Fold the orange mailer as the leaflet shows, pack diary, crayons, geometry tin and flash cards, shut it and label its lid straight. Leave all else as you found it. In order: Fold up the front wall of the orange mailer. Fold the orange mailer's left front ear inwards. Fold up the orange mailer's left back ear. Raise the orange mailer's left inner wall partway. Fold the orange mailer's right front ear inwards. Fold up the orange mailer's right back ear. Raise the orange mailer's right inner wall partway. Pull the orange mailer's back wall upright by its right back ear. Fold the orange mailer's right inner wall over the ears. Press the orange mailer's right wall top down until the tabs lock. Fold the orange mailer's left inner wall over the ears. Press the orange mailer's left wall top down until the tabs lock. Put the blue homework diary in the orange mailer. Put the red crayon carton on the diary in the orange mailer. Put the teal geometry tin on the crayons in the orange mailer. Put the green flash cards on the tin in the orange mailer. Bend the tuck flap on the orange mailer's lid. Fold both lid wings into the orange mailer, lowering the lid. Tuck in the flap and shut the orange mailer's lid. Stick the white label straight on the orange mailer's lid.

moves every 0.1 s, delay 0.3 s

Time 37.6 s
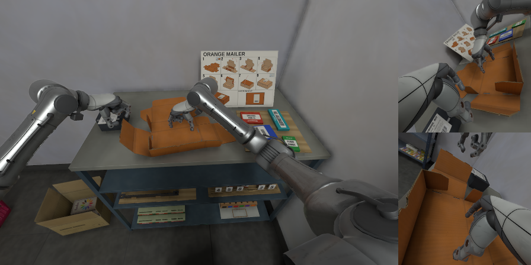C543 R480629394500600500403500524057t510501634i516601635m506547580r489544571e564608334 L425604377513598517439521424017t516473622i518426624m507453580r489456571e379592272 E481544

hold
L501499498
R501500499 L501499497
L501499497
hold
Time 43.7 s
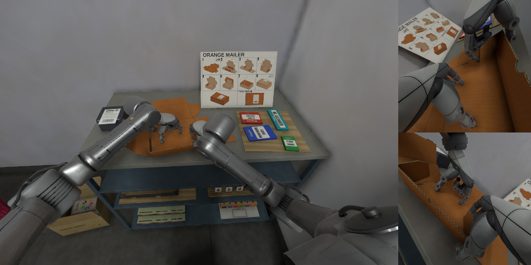C543 R498633375493599512452486587040t513512629i516590630m507547581r489543572e575633306 L469637389500600501426501433057t510500634i516401636m507452571r489455563e411597295 E481544

R496500499497502499500t502509495i501490495 Lt500488501
R496500499497502499500t501504500i501489497 Lt500488501
R496499499498502499500t499496504i501490499 Lt500488501
R495499499498502498500t499496503i500496499 Lt500488501
R496500499497502498500t499501501i500499499r500500499 Lt500488501
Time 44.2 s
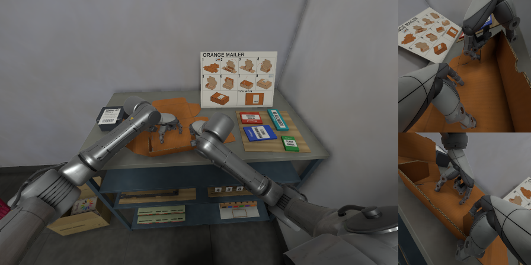C543 R498633375494599510454488588031t514518623i516582624m507547580r489543572e574633307 L469637389500600501426501433058t510500634i516401636m507452568r489454561e411597295 E481544

R496500500497503499500t500507499i500498498m500500497r500500497 Lt500488501
R496499500497503499500t501510499i501495498 Lt500488501
R496499499497502498500t500507499m500500496r500500497 Lt500488501
R496500499498502498500t500507497i501494499m500500497r500500497 Lt500488501
R496500499498502499500t500505496m500500497r500500497 Lt500488501
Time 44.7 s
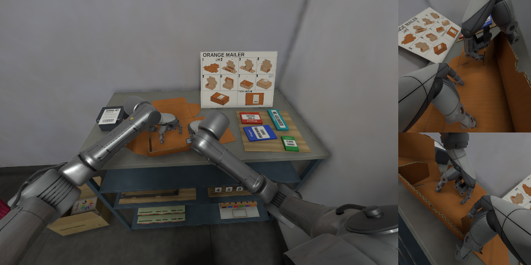C543 R496633374497600506457493590027t514518626i517575623m507547579r489543571e570632309 L469637389500600501426501433058t510500634i516401636m507452568r489454561e411597295 E481544

R496499500497503499500t500504496m500500497r500500497 Lt500488501
R496499500497503499500t501509496i501492499m500500497r500501497 Lt500488501
Rt501508497m500500497r500501497 Lt500488501
R498500500t500507499m500500497r500501497 Lt500488501
Rt500506499i500497500m500500497r500501497 Lt500488501
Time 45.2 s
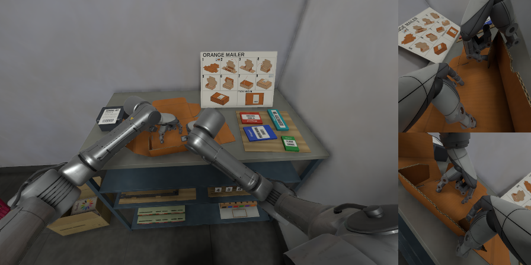C543 R495632373499600501461498592017t515524623i519568621m507547574r489543566e566632310 L469637389500600501426501433058t510500634i516401636m507452568r489454561e411597295 E481544

Rt500506499i500498500m500500497 Lt500488501
Rt500504499m500501498r500501499 Lt500488501
Rt500502500i500501501r500501499 Lt500488501
R498500502t499500500i499503501m500500502r500500501 Lt500488501
R498499504t500498501i499508502m500497504r500499506 Lt500488501
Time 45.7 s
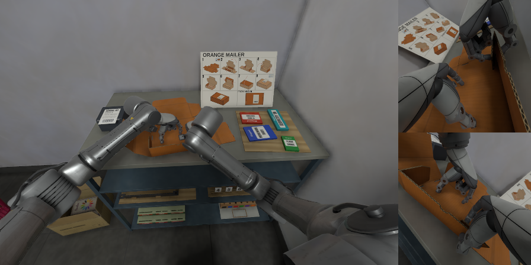C543 R494632373499600500463500593008t516530621i519561621m507548569r489545561e564632311 L469637389500600501425501433058t510500634i516401636m507452568r489454561e411597295 E481544

R498499504t499497501i498511502m500498507r500499508 Lt500488501
R499499505i499510501m500500510r500500507 Lt500488501
R507495507m500501510r500499506 Lt500488501
R517489511m500501508 Lt500488501
R525480512m500501505r500499502 Lt500488501
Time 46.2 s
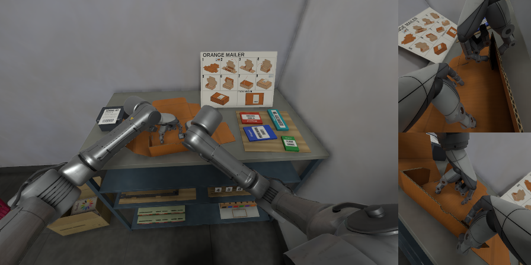C543 R494632374499600500463500593013t516528622i518568623m507546571r489544566e564631312 L469637389500600501425501433058t510500634i516401636m507452568r489454561e411597295 E481544

R528475512 Lt500488501
R525479517501495501500t501503499m500500499 Lt500488501
R520487526502489502500 Lt500488501
R514496533503485503500 Lt500488501
R508504535504484504500t500501500m500500499 Lt500488501
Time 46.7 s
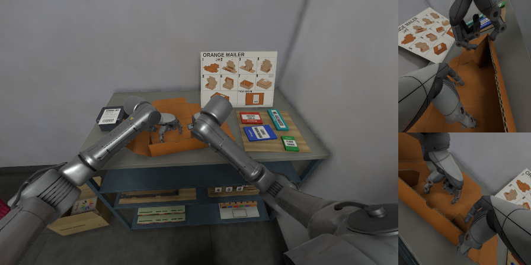C543 R502624379499600500463499593019t516526623i518574623m507547583r489543571e568628315 L469637388500600501425501433057t510500634i516401636m507452568r489454561e411597295 E481544

R504508534505483504500 Lt500488501
R504508535505483505500t500499500 Lt500488501
R504508535505483505500 Lt500488501
R504509535505483505500 Lt500488501
R503509534505483505500 Lt500488501
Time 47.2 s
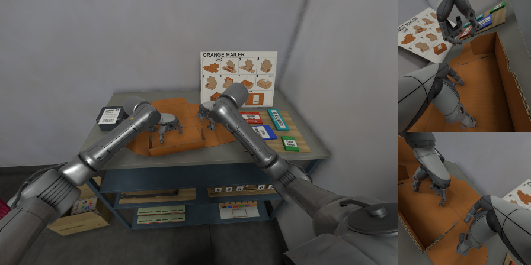C543 R508622394494600505441493580016t516528622i518574623m507547581r489543571e577622320 L469637388500600501426501433057t510500634i516401636m507452568r489454561e411597295 E481544

R503509535505483505500 Lt500488501
R504509535505483504500 Lt500488501
R504511534505483504500 Lt500488501
R503520528504486504500 Lt500488501
R501528521503490503500 Lt500488501
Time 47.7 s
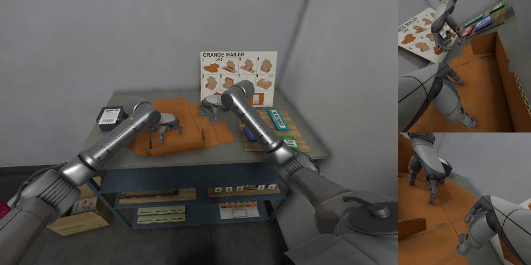C543 R510626412483598509420481557017t516528622i518574623m507547581r489543571e581614327 L469637388500600501426501433057t510500634i516401636m507452568r489454561e411597295 E481544

R500523511 Lt500488501
R499511504 Lt500488501
R499502500 Lt500488501
Lt500488501
Lt500488501
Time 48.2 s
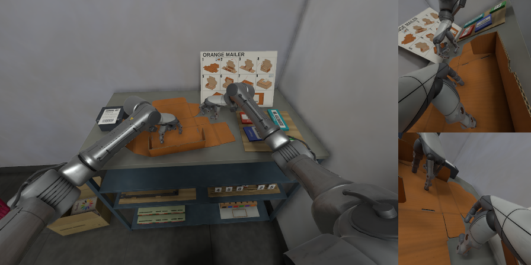C543 R511636425476597510411474538017t516528622i518574623m507547581r489543571e577607333 L469637388500600501426501433058t510500634i516401636m507452568r489454561e411597295 E481544

Lt500488501
Lt500488501
R498501500 Lt500488501
Lt500488501
Lt500488501
Lt500488501
Lt500488501
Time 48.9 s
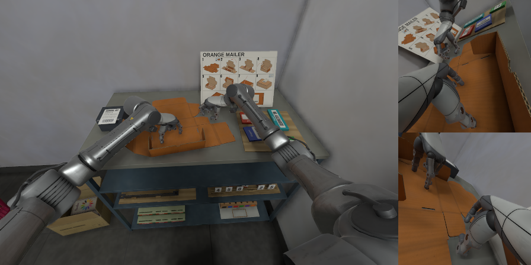C543 R511636425476597510411474538017t516528622i518574623m507547581r489543571e577608333 L469637388500600501426501433058t510500634i516401636m507452568r489454561e411597295 E481544

R499504501 Lt500488501
R498511501500499500500 Lt500488501
R496514501 Lt500488501
R494509500 Lt500488501
R493503499 Lt500488501
R492503498 Lt500488501
R492502498t500501501 Lt500488501
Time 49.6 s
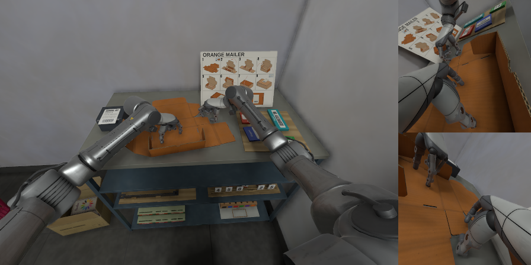C543 R510640425476596510411474537017t516528622i518574623m507547581r489543571e576608333 L469637388500600501426501433058t510500634i516401636m507452568r489454561e411597295 E481544

R493499498 Lt500488501
R494496497t501504501 Lt500488501
R494492497t501506500 Lt500487501
R492489498t502509499 Lt500487501
R490488498t502511498 Lt500487501
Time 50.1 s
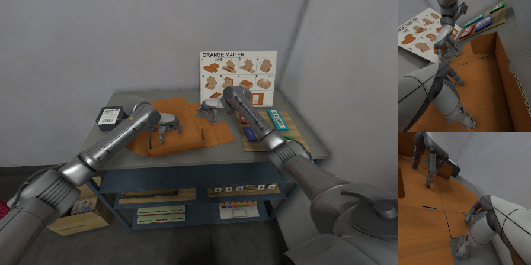C543 R508639425476597510411474537022t515523623i518574623m507547581r489543571e574608333 L468637388500600502426501433058t510501634i515402636m507452568r489454561e410597295 E481544

R487488497t502513497 Lt500487501
R485490496t503516496 Lt500487501
R483492495t503518496 Lt500487501
R481494495t504519496 Lt500487501
R477495494500501502500t504520496 Lt500489501i501505501
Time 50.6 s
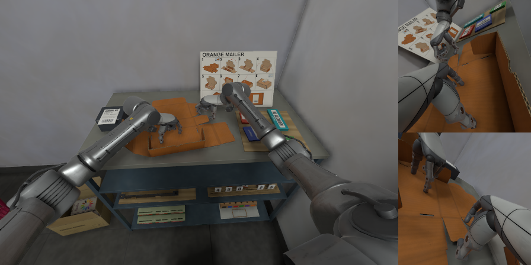C543 R506634424477597510411474537026t514518624i518574623m507547581r489543571e574607334 L468637388500600502426501433058t510501634i515402636m507452568r489454561e410597294 E481544

R471496492501501505500t504520496 Lt500491500i502500500
R465499490502501509500t504520496 Lt500493500i502495500m500500501r500500501
R462504488503500513500t503518498e483524486 Lt500494500i502492500m500501503r500501502
R463514490505500514500t502512499 Lt500495500i502491500m500501504r500501503
R469520494506501515500t500499503 L501518499t500497500i502491500m500501505r500501504
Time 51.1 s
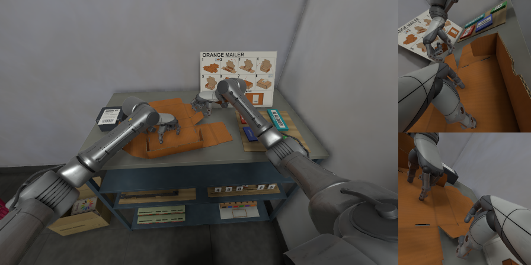C543 R499627423475596512411472537020t516525620i518574623m507547581r489543571e572607335 L468637389501600502426502433052t510500634i514412636m507452568r489454561e409598294 E481544

R479512495507501515500t499496503 Li502490500m500500505r500501504
R485514495506501513500t498494505 Lt500498501m500500504r500501504
R488518496503501509500t498492504i499497499 Lm500500503
R490519498501500504500t498490505i499496499 Lm500500503r500501502
R492517498t498487506 Lt500499500i501489500r500501502
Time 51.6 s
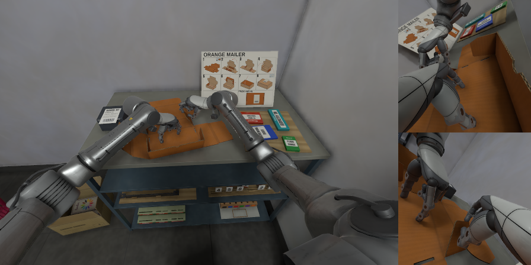C543 R483629418454586519420450533005t518541618i518577624m507547581r489543571e566617327 L468637388501600502426502433051t510499633i515411635m507453573r489455565e410598295 E481544

R494514499t498490507i497506500
R503497502500501500500t499491502i500499499 Lm500500501
R513481504499501498500t498492501i500499499 Lr500500501
R523469507497501494500t499492500
R531468509495500490500t499497499 Lm500500501
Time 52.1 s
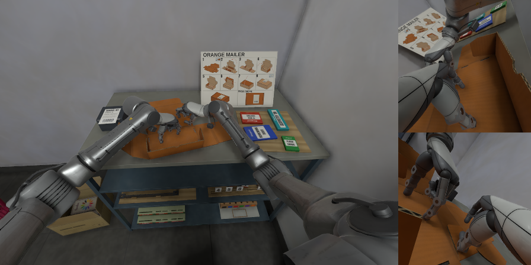C543 R479635417448582522424443531013t517532623i517575624m507547581r489543571e563621324 L468637389500600502426502433052t510500634i515411635m507453578r489457569e411597295 E481544

R537474508494500488500t500502499
R543480505495500489500t501503499
R546487497496500490500
R547497484496500492500
R546505473496500494500
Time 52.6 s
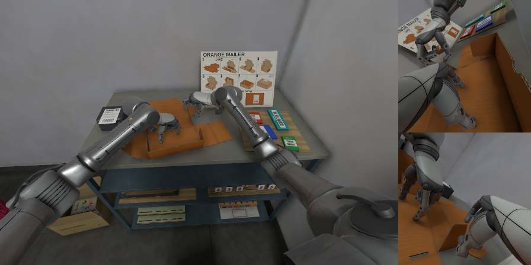C543 R491623420459590517418456535020t515525623i517574624m507547581r489543571e571613330 L468637388501600502426502433052t510500633i515411635m507453579r489457570e410598295 E481544

R545508469497499495500
R545511472497499495500
R544518479497499496500e529507477
R542526487498500497500
R538534498
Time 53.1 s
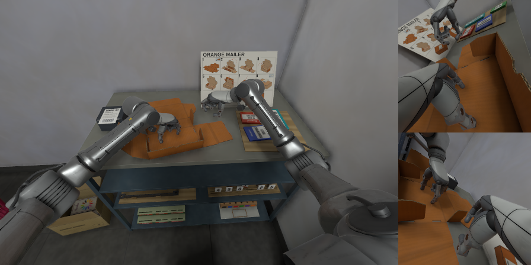C543 R515621411472595512412469537018t516527622i517574624m507547581r489543571e589612326 L468637388501600502426502433052t510500633i515411635m507453579r489457570e410598294 E481544

R529531504
R514519504
hold
R499500500
R500500500
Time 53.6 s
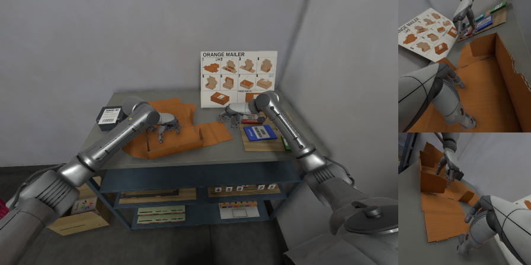C543 R536634406476596510411474538018t516527622i517574624m507547581r489543571e601615316 L468637389500600502426502433052t510500633i515412635m507453579r489457570e410598295 E481544

hold
hold
R500501501
R501501501
hold
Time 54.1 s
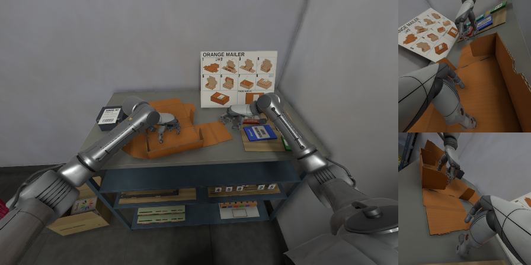C543 R537635406476597510411474538018t516527622i517574624m507547581r489543571e601615316 L468637389501600502426502433052t510500633i515412635m507453579r489457570e410598295 E481544

R500500501
hold
R499501501500499500500
R492509504500496500500
R484516507500494500500
R483514505500495500500
R488507501
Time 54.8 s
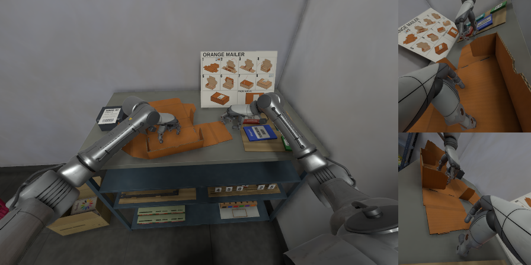C543 R537635406476596510411474537018t516527622i517574624m507547581r489543571e601614316 L468637389501600502426502433052t510500633i515412635m507453579r489457570e410598295 E481544

R492503498
R493503498
R495501498
R496498499499500500500t500502500
R496494498
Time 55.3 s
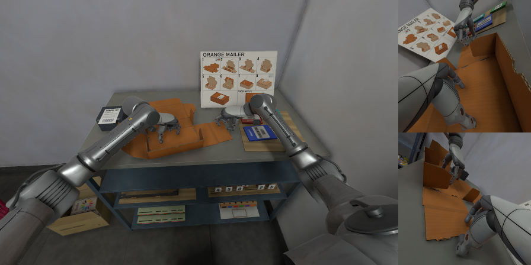C543 R531639408475597509409474531018t516527622i517574624m507547581r489543571e596615319 L468637389500600502426502433052t510500633i514412635m507453579r489457570e410598295 E481544

R495490498t501505499
R493488497t501506499
R490488496t501507499
R488489496t502509499
R486491495t502511498
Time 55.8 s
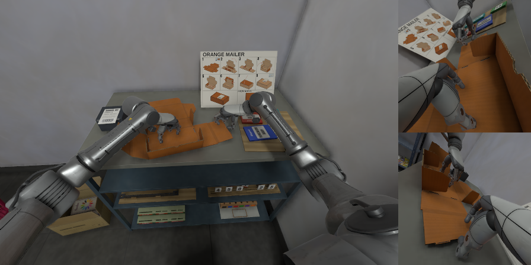C543 R529636407476597508409474531022t515523623i517574624m507547581r489543571e596614319 L468637388501600502426502433052t510501633i515412635m507453579r489457570e410598294 E481544

R484493494t502513498
R482495493t503516497
R477489491501501505500t503518497
R471481489502501509500t503520497
R468477488502500510500t504521498
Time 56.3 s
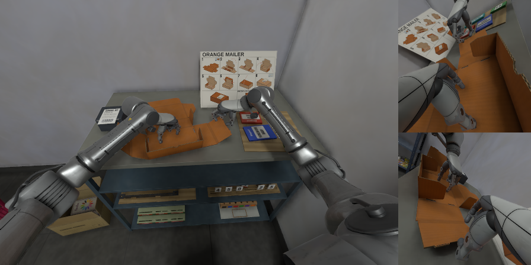C543 R525630406477597509408475531026t514519623i517574624m507547581r489543571e595612321 L467637388501600502426502433052t510501633i515413635m507453579r489457570e409598294 E481544

R470477491502498509500t503515498
R474475492501493507500t501506499
R475478490501486506500t500502500
R472482489501483504500t500499501e482491517
R470485489500482503500t499496502
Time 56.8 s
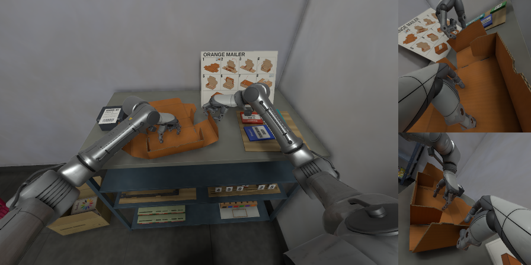C543 R513618402465593511411463527007t518538620i517574624m507547581r489543571e593614322 L468637389501600502426502433052t510500633i515411635m507453579r489457570e410597295 E481544

R466489488499482502500t499495501
R464493487499483501500t499494501
R462499487500489500500t499494501
R463503489t499495501
R476504493t499496500
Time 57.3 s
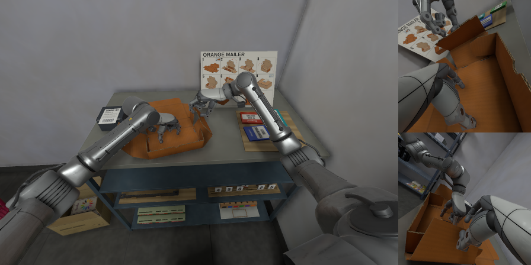C543 R497610395458591500409458500011t517534622i517574624m507547581r489543571e584610330 L468637388501600502426502433052t510500633i515412635m507453579r489457570e410598295 E481544

R490502498
Rt500498500
hold
R503501502
R518499507500502501500
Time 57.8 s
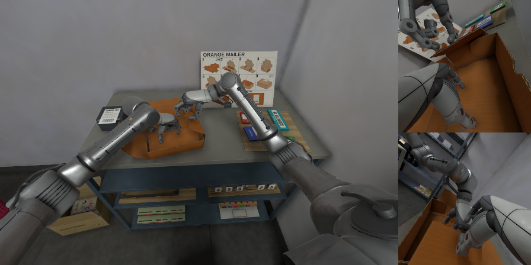C543 R485610390458591497409458493017t516527622i517574624m507547581r489543571e576609333 L468637388501600502426502433052t510500633i515412635m507453579r489457570e410598295 E481544

R536497512500504500500
R544499515499508499500
R540503514499512499500t500500501
R533506513500516498500
R529509512500518497500
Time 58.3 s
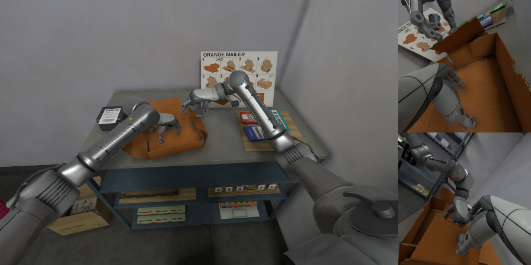C543 R495609393458591499409458497018t516527622i517574624m507547581r489543571e580609332 L468637388501600502426502433052t510500633i515412635m507453579r489457570e410598295 E481544

R529511513499518495500t500501500
R531511514498516492500e512501492
R522495512497509488500t500501499
R508478511497502486500
R491480514501494487500
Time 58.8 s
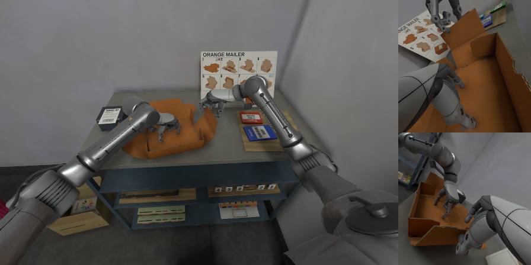C543 R512613401465593509410464524018t516527623i517574624m507547581r489543571e592611325 L468637388501600502426502433052t510500633i515412635m507453579r489457570e410598295 E481544

R479495518505488490500
R473507521507484492500
R472511522507483493500
R472512521508483493500
R472512521508483494500
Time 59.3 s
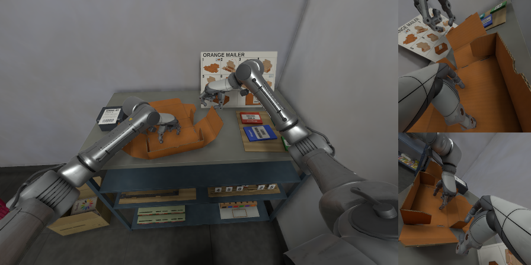C543 R511608408484598510403482518017t516528622i517574624m507547581r489543571e589600334 L468637389501600502426502433052t510500633i515412635m507453579r489457570e410598295 E481544

R472512521508483494500
R473513521508483494500
R477522517507486495500
R482531513505490496500
R491534508503495498500
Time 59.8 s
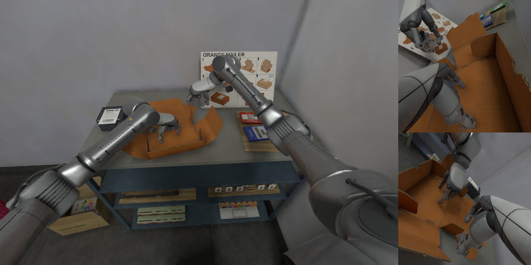C543 R497614419490598519401493485017t516528622i517574624m507547581r489543571e571591345 L468637388501600502426502433052t510500633i515412635m507453579r489457570e410598294 E481544

R497530504502498499500
R500520501
R501508500
hold
hold
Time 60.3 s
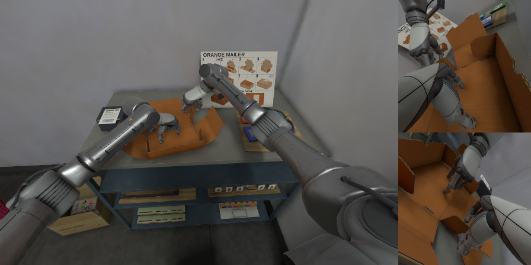C543 R491628424492597524404499472017t516528622i517574624m507547581r489543571e559588347 L468637388501600502426502433052t510500633i515412635m507453579r489457570e410598294 E481544

hold
Rt500503500i500497500
Rt501505500i501495500
hold
Rt501505500i501495500
Rt501505500i500495500
Ri500495500
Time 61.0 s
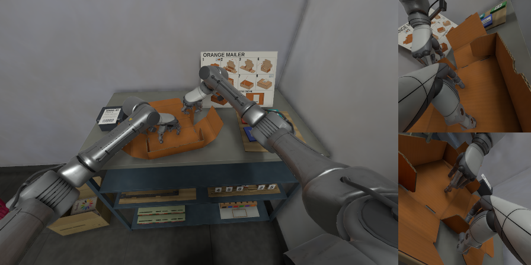C543 R491629424492597525404499472012t516531622i518571624m507547580r489543571e559590346 L468637388501600502426502433052t510500633i515412635m507453579r489457570e410598294 E481544

Rt500505500i500495500
Rt501504500i501495500
Rt501504500i501495500
Rt501504500i501495500
Rt500504500i500495500
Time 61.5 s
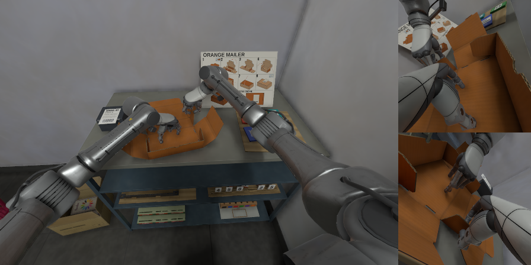C543 R491629424492597525404499472002t518538622i519564624m507547580r489543571e559590346 L468637388501600502426502433052t510500633i515412635m507453579r489457570e410598294 E481544

Rt500504501i500495500
Rt500501500i500499499
Rt501509496i502491494m500500498r500500498
Rt502517491i504483489m500500496r500500497
Rt503523488i505478485r500500497
Rt502522489m500500497r500500497
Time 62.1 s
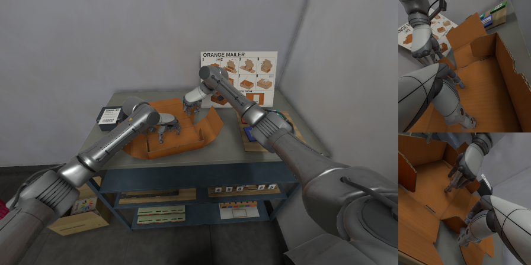C543 R491629424492597525404499472000t518542623i519559625m507547580r489543571e559590346 L468637388501600502426502433052t510500633i515412635m507453579r489457570e410598294 E481544

Rt502522489i505479486m500500497r500500497
Rt502522489m500500497r500500497
Rt502521489m500500497r500500497
Rt502521489m500500497r500501497
Rt502521489m500500497r500501497
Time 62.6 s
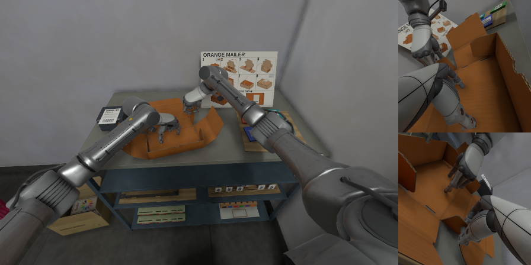C543 R491629424492597525404499472000t519544622i519558623m507547576r489543567e559590346 L468637388501600502426502433052t510500633i515412635m507453579r489457570e410598294 E481544

R502498497498500499500t502521489m500500497r500501497
R503493489495500498500t502521489m500500497r500501498
R504490482493500498500t502521489m500501497r500501498
R505491478493501498500t502521489r500501499
R506494476492500497500t502521489r500502499
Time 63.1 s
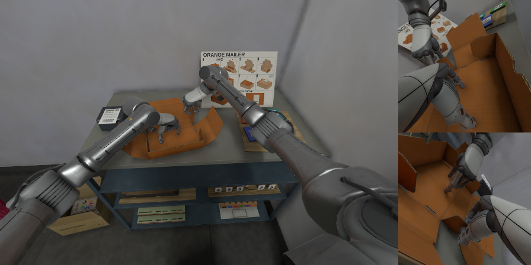C543 R491629423492597524404499472000t519544622i519558623m507547571r489544562e559589346 L468637388501600502426502433052t510500633i515412635m507453579r489457570e410598294 E481544

R505497475492500497500t502521489
R506501476491500497500t502521489
R507504477491500498500t502521489
R507508478492500498500t502521489
R506511478493500498500t502521489
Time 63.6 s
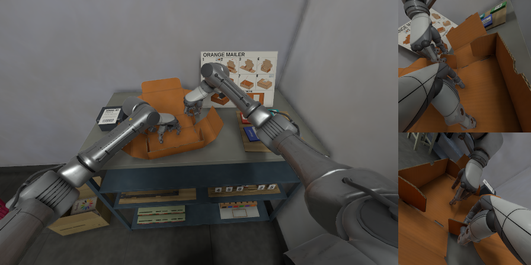C543 R493625412496599513404500473000t519544622i519558623m507548568r489547560e564591345 L468637388501600502426502433052t510500633i515412635m507453579r489457570e410598294 E481544

R505512481494499498500t502521489
R504513484t502521489
R503512488t502521489
R502512492499500500500t502521489
R501510496t502521489 L498510495498498501500
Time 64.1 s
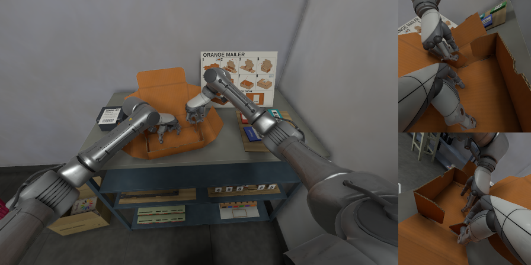C543 R497628402499600501404500473000t519544622i519558623m507548568r489547560e569596342 L468637388501600502426502433052t510500633i515412635m507453579r489457570e410598294 E481544

Rt502521489 L492496491498495501500
Rt502521489 L491489490498494500500
Rt502521490 L494489494i501497500
Rt502522490 Lt500501500i501498500m500500501r500500502
Rt502522490
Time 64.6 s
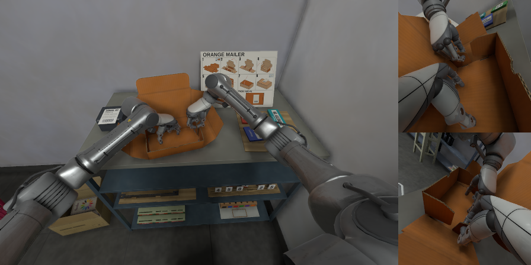C543 R497632398499600500404500473000t519544621i519558623m507548568r489547560e571598340 L467637386500600501428501431054t511498634i515403636m507453579r489457570e408598292 E481544

Rt502522490
Rt501522490
Rt501522490
Rt501522490 L499500500
Rt501522490
Rt501522490
Rt501522490
